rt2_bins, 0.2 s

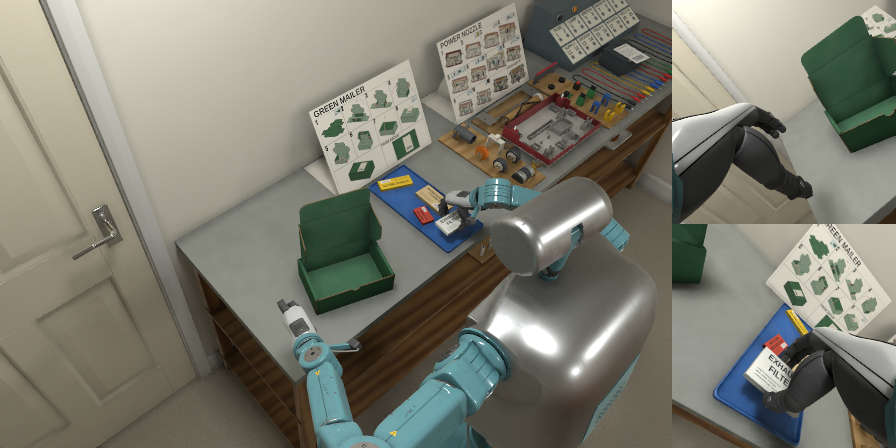R 453 -258 68, 0 0 -100, 99 -11 0, 51, tips 16 14 124, 21 80 125, 4 80 125. L 443 342 182, 34 -23 -91, -92 14 -37, 85, tips 15 3 124, 21 -96 125, 4 -97 125. Base. Camera -95 739 1336, 47 -44 -76, -69 -73 0

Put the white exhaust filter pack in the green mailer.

0 121 169 142 128 128 152 159 128 128 128 128 128 128 128 128 128 128 128 128 128 128 128 30 128 128 128 128 128 128 128 128 128 128 128 128
